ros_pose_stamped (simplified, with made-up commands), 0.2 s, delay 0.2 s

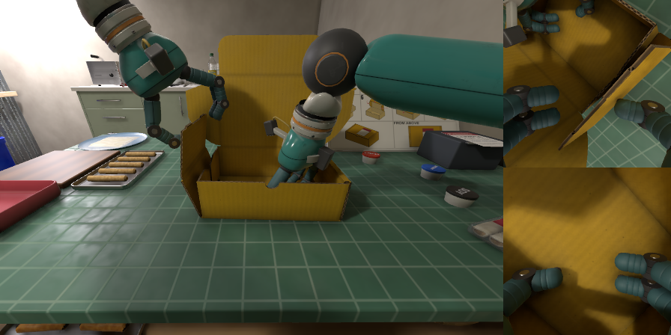R 510 -65 4, 25 13 -96, 71 -70 8, 45, tips 0 -30 128, 12 32 130, -12 33 131. L 526 84 132, 24 -47 -85, -41 74 -53, 48, tips 0 33 131, 12 -32 130, -12 -32 130. Base. Head 0 26. Camera 193 1 218, 90 0 -43, 0 -100 0
right_pose: {position: {x: 0.5099, y: -0.0654, z: 0.0045}, orientation: {x: -0.911, y: -0.387, z: -0.141, w: 0.013}}
right_gripper: {position: 0.0454}
right_thumb: {thumb_x: 0.0000, thumb_y: -0.0302, thumb_z: 0.1282}
right_index: {index_x: 0.0115, index_y: 0.0319, index_z: 0.1305}
right_middle: {middle_x: -0.0115, middle_y: 0.0327, middle_z: 0.1306}
left_pose: {position: {x: 0.5258, y: 0.0842, z: 0.1322}, orientation: {x: -0.237, y: 0.932, z: -0.269, w: 0.058}}
left_gripper: {position: 0.0481}
left_thumb: {thumb_x: 0.0000, thumb_y: 0.0332, thumb_z: 0.1306}
left_index: {index_x: 0.0115, index_y: -0.0321, index_z: 0.1303}
left_middle: {middle_x: -0.0115, middle_y: -0.0320, middle_z: 0.1304}
base: {forward: 0.0000, left: 0.0000, turn_left: 0.000}
head: {pan: 0.000, tilt: 0.449}

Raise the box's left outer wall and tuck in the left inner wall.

right_pose: {position: {x: 0.5070, y: -0.0696, z: -0.0139}, orientation: {x: -0.912, y: -0.387, z: -0.135, w: 0.016}}
right_gripper: {position: 0.0567}
right_thumb: {thumb_x: 0.0000, thumb_y: -0.0357, thumb_z: 0.1312}
right_index: {index_x: 0.0115, index_y: 0.0321, index_z: 0.1305}
right_middle: {middle_x: -0.0115, middle_y: 0.0433, middle_z: 0.1373}
left_pose: {position: {x: 0.5307, y: 0.0462, z: 0.1269}, orientation: {x: -0.427, y: 0.868, z: -0.247, w: 0.063}}
left_gripper: {position: 0.0476}
left_thumb: {thumb_x: 0.0000, thumb_y: 0.0326, thumb_z: 0.1302}
left_index: {index_x: 0.0115, index_y: -0.0327, index_z: 0.1304}
left_middle: {middle_x: -0.0115, middle_y: -0.0328, middle_z: 0.1308}
head: {pan: 0.002, tilt: 0.448}
